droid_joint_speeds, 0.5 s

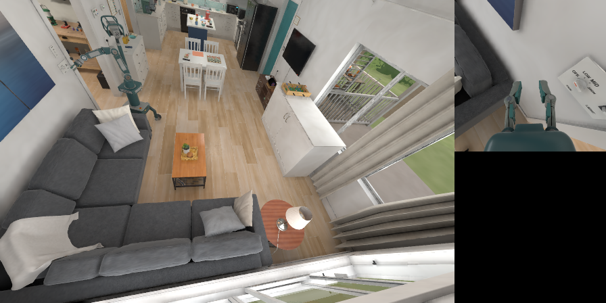R joints 128 2 101 22 19 -46, -321 -471 1223, -43 -75 -51, -90 31 31, 29. Base. Camera 1793 -2121 2464, 3 62 -78, 97 18 18

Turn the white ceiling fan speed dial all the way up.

[-0.05, 0.10, 0.11, 0.08, -0.65, -0.43, 0.59, 0.000, 0.000, 0.000]
